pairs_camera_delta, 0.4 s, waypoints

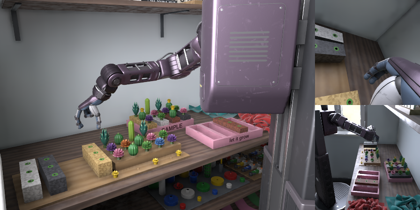R -242 73 919, 4 97 26, -97 -2 22, 55, tips 13 5 105, 20 73 105, 6 73 105, -9 34 56, -18 33 50. Base. Camera 1227, -2 -97 -26

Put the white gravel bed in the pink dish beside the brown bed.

position x=-97 y=+29 z=-97 rotation rx=-0.7 ry=-25.3 rz=-5.8 grip=+1 thumb thumb_x=-1 thumb_y=+0 thumb_z=+0 ring ring_x=+0 ring_y=+0 ring_z=+0 little little_x=+0 little_y=+0 little_z=+0 | base forward=+0 left=+0 turn_left=+0.0
